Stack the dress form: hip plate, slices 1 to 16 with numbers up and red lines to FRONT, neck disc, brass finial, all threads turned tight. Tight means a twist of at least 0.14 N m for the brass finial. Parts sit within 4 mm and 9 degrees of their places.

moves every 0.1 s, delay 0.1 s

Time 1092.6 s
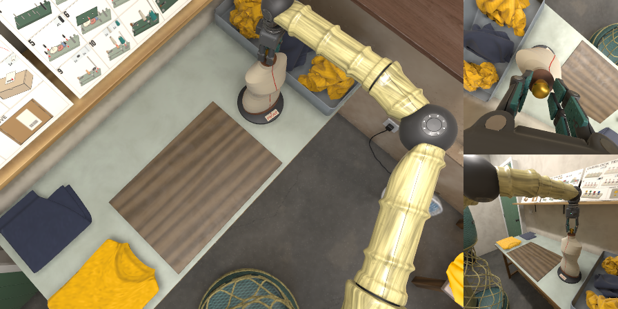C575 R514764404500600500463500407041e595693315

R500501499499452500500
R500500499500450500500
R500499500500449500500
R500499499500449500500
R499499499500449500500
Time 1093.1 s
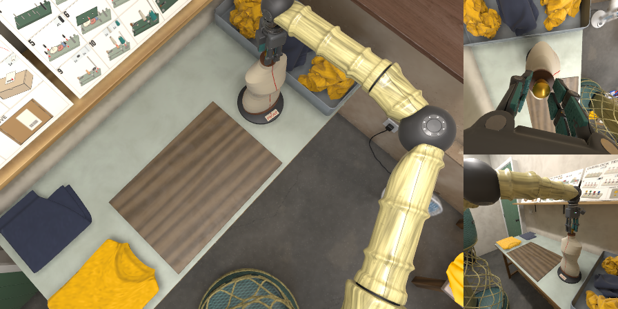C575 R514763404500600500549500413041e596696316

R500499500500449500500
R500500500500449500500e501507501
R500500499500449500500
R500500499500450500500
R499499500500450500500
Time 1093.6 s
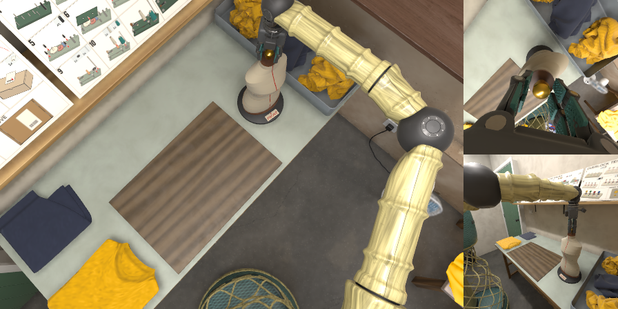C575 R514764404500600500600500492041e597698316

R499499499500449500500
R499499499500449500500
R500499500500449500500e501506500
R500500500500449500500
R500501500500449500500
